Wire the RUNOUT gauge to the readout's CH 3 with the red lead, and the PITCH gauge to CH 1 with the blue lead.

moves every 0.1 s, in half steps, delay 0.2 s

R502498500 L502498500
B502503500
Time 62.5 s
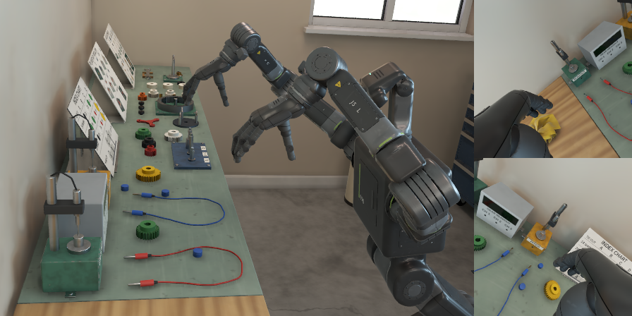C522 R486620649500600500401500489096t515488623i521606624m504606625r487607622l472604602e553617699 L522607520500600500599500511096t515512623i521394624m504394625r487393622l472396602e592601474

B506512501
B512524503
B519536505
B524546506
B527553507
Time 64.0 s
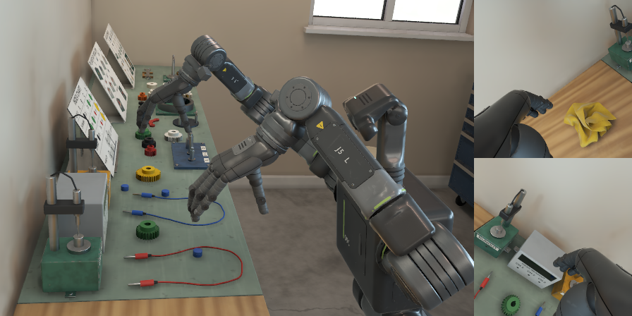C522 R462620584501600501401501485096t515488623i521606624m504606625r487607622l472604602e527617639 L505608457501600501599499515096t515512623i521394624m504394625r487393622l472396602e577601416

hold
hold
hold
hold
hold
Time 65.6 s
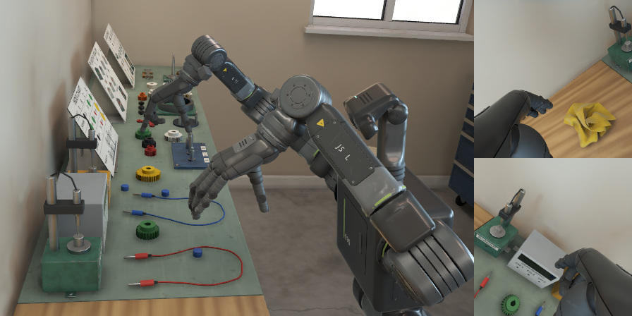C522 R462620585500600500401500485072t515488623i515605624m506546585r489542588l478545592e527617639 L505607459500600500599500515096t515512623i521394624m504394625r487393622l472396602e577601416

Rm500499495l500500490
Rr500501496l501501495
Rr500501496
Rl500501499
Rl500500499
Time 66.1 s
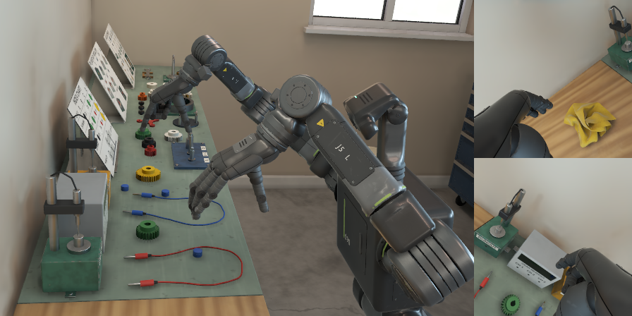C522 R462620585500600500401500485072t515488623i515605624m506544574r490540567l479539560e527617639 L505607459500600500599500515096t515512623i521394624m504394625r487393622l472396602e577601416

Rl500499500
Rl501500500
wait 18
R500512506498510502500t500504501i500491502
R496528512494522506500t500509502i500485502
R491542518492532508500t500511501i500484501
R489546522492536510500t500513500i500489500
R489546522492538510500t500510500i500489500
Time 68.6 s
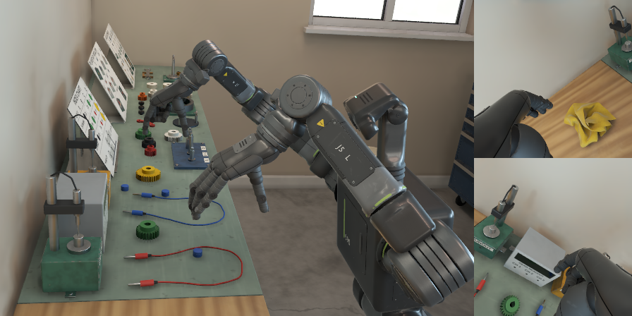C522 R461625587497600497400497497056t515496625i515591626m506544574r490540566l479539560e528620642 L505607459500600500599500515096t515512623i521394624m504394625r487393622l472396602e577601416

R489546520490538510500t500511500i500488500
R489546520490538508500t500512500i500489500
R489548520492538508500t500510500i500488500
R489548520492538510500t500510500i500494500
R489548520492538510500t500509500i500494500
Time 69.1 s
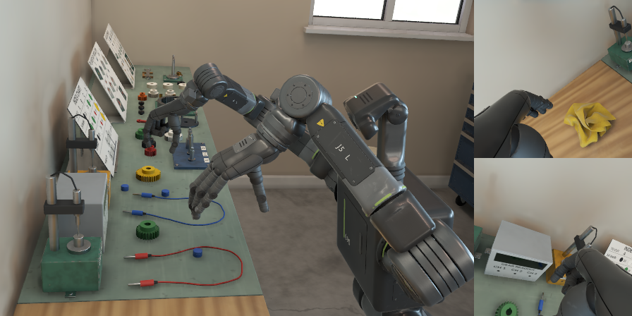C522 R457637592488599491405491530029t515514625i515573626m506544574r490540566l479539560e530626646 L505607459500600500599500515096t515512623i521394624m504394625r487393622l472396602e577601416

R489548522490538510500t500506500i500498500
R489546520490536508500t500508498i501487497m500500499r500500499l500500499
R489548520492538508500t500501500i500499500m500500501r499500500l499500500
R489548518492538508500t500503499i500498499m500500501
R489548518492538510500t499500501i499505501
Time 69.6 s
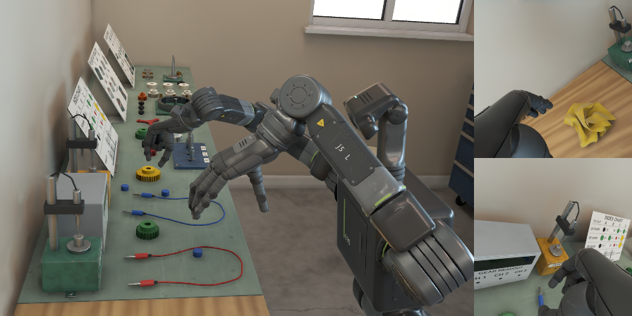C522 R454649597477597489421488560013t515525624i516563624m506544574r490540566l479539559e530631648 L505607459500600500599500515096t515512623i521394624m504394625r487393622l472396602e577601416

R489546518490536510500t500501500l501500500
R489548520490538510500r501500500l501500500
R489548520492538508500
R489548520492538508500
R489548518492538510500
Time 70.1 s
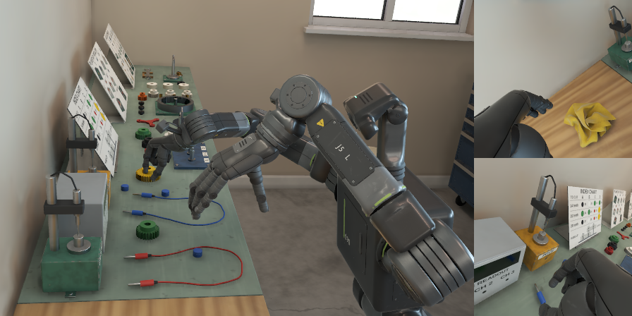C522 R450662602466594491445489583015t515526624i515567625m506544575r490540566l479539560e528637647 L505607459500600500599500515096t515512623i521394624m504394625r487393622l472396602e577601416

R489548518492538510500e486514488
R489546518492538510500
R487546518490538510500
R489548516490536508500
R489548518490538508500
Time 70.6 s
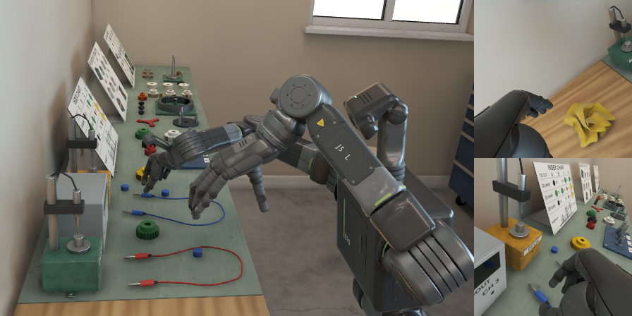C522 R446674607457590496476493597015t515526624i515567625m506544575r490540566l479539560e524641643 L505607459500600500599500515096t515512623i521394624m504394625r487393622l472396602e577601416

R489546518492538508500
R489542516492534508500
R492534514494528508500
R496520508
R500506502500506502500
